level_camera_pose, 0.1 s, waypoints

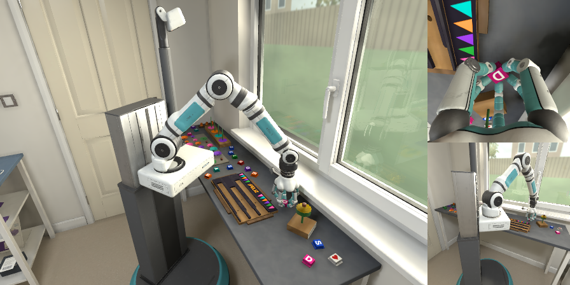R 292 739 896, 1 100 0, 90 -1 -43, 30, tips 0 -22 146, 22 -7 146, 14 19 146, -14 19 146, -22 -7 147. Base. Camera 776, -2 42 91, 100 6 0
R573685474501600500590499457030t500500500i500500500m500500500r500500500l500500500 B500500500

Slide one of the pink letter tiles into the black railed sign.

R568680472504600501597497477015t500506497i490502496m494492495r506492496l509503495
